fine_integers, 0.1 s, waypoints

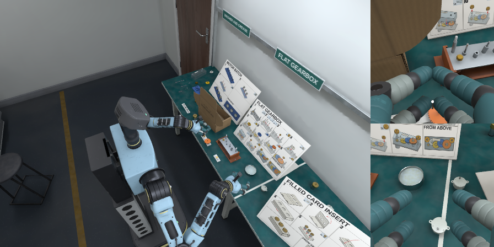R 498 -289 155, 79 14 -60, 17 -98 0, 39, tips 19 -28 131, 19 28 131, -19 28 131, -19 -28 131. L 512 121 128, 79 -16 -59, -20 -98 0, 0, tips 19 7 131, 19 -7 131, -19 -8 132, -19 9 132. Base. Camera 52 -655 1259, 24 60 -76, 91 -42 -4
49794,-28936,15461,-27328,-2380,-13615,3945,1858,-2766,13056,1857,2799,13070,-1857,2767,13065,-1857,-2797,13071,51175,12122,12784,27097,-2746,13807,0,1857,650,13105,1857,-718,13103,-1857,-787,13193,-1857,884,13177,0,0,0

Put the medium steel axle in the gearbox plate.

49840,-28954,15447,-27399,-2339,-13568,3950,1858,-2771,13052,1857,2807,13064,-1857,2773,13058,-1857,-2807,13064,58648,2064,13784,27207,-2437,13879,40,1857,531,13105,1857,-450,13025,-1857,-363,13042,-1857,462,13030,30,-41,2
